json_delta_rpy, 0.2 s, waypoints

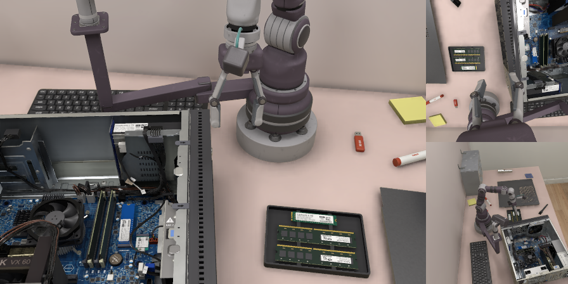R 220 -141 252, 14 -6 -99, -5 -100 6, 47. Camera 699 -255 649, -73 12 -67, 17 98 -1

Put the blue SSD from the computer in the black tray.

{"arm": {"position": {"x": -10.8, "y": -67.1, "z": -12.0}, "rotation": {"roll": -5.9, "pitch": -2.7, "yaw": -3.4}, "grip": 0.30}}
